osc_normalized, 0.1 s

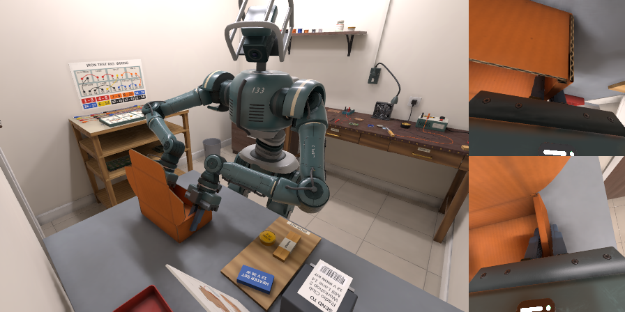R 493 -115 32, 57 4 -82, 5 -100 -1, 17. L 477 93 33, 58 3 -82, -6 100 0, 9. Base. Camera 788 576 551, -65 -62 -44, -69 73 0

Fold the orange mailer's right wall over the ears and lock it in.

[0.000, 0.000, -0.003, 0.000, 0.000, 0.000, 0.60, 0.000, 0.000, 0.000, 0.000, 0.000, 0.000, 0.60, 0.000, 0.000, 0.000]
